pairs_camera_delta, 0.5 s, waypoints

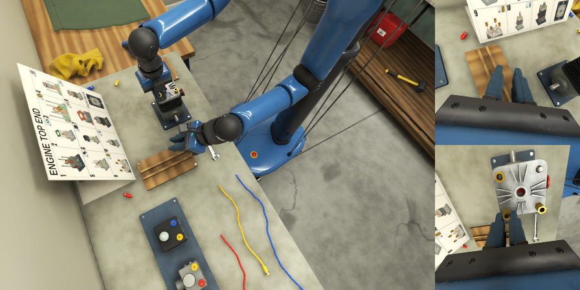R -195 -168 803, -3 40 92, 87 -45 23, 12. L -144 -2 786, -78 21 58, 5 -92 40, 20. Base. Camera 853, 3 -40 -92

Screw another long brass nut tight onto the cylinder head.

R: position x=-8 y=+0 z=+1 rotation rx=-2.2 ry=+25.1 rz=+58.2 grip=-5 | L: position x=+0 y=+0 z=+0 rotation rx=+0.0 ry=-0.1 rz=+0.1 | base forward=+0 left=+0 turn_left=+0.0
